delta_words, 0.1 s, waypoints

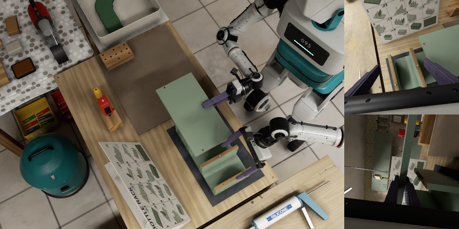R 73 1457 653, -88 -1 -47, -1 100 0, 16. L 168 1401 396, -54 82 -20, -34 0 94, 128. Base. Camera 1628, -4 92 39, 100 5 0

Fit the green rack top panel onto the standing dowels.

R right 60 down 7 near 95 tipaway 1 ccw 1 tipleft 1 close 16 L away 1 tipaway 0 B500500500
